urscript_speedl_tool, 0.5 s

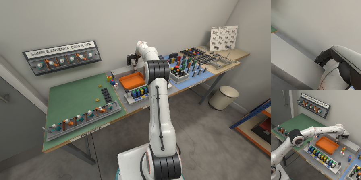R -32 561 866, -1 100 2, -46 -2 89, 100, tips 21 6 177, 34 127 178, 9 127 178, -14 57 94, -31 56 85. Base. Camera 611, 0 71 70, 100 0 0

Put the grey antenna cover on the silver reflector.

speedl(in_tool([-0.001, 0.000, 0.001, 0.00, 0.00, 0.00]), a=5)
rq_move(88)
set_thumb([0.000, 0.007, 0.000])
set_index([0.001, -0.011, 0.000])
set_middle([0.000, -0.011, 0.000])
set_ring([0.000, 0.000, 0.000])
set_little([0.000, 0.000, 0.000])
set_base([0.000, 0.000, 0.000])
